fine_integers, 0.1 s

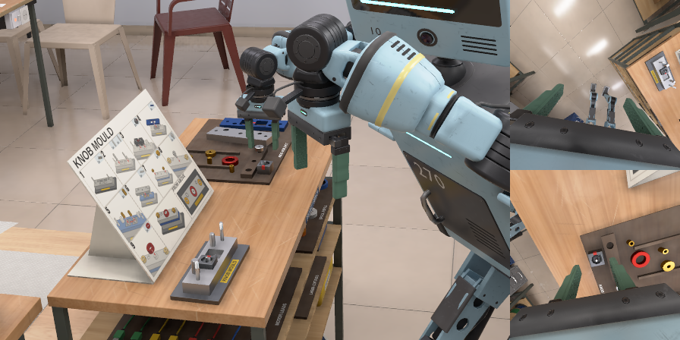R 256 -544 90, 0 1 -100, 73 -68 -1, 52. L 507 200 365, 1 0 -100, 0 -100 0, 110. Base. Camera 1074 1230 920, -37 -83 -42, -90 43 -5
25558,-54447,9022,-28728,-12437,-72,5238,50742,19987,36532,31381,35,80,11000,0,0,0

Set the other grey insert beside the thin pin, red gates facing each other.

25006,-55212,7522,-28763,-12436,-19,5238,50769,19994,36521,31384,34,75,11000,-8,-14,1
